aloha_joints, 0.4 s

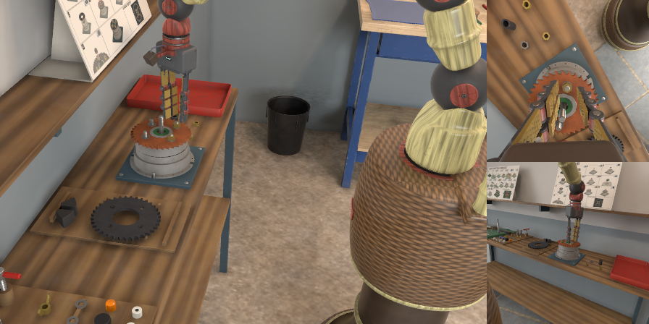R joints 7 25 27 76 2 52 112, 658 -45 145, 0 0 -100, -86 51 0, 30. Torso joints 247. Base. Camera 373 1166 800, 7 -84 -54, -99 -12 6
[0.125, 0.435, 0.477, 1.330, 0.035, 0.911, 1.959, 0.23, 0.247, 0.000, 0.000, 0.000]

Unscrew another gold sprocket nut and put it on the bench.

[0.129, 0.446, 0.479, 1.324, 0.038, 0.909, 1.944, 0.23, 0.247, 0.000, 0.000, 0.000]
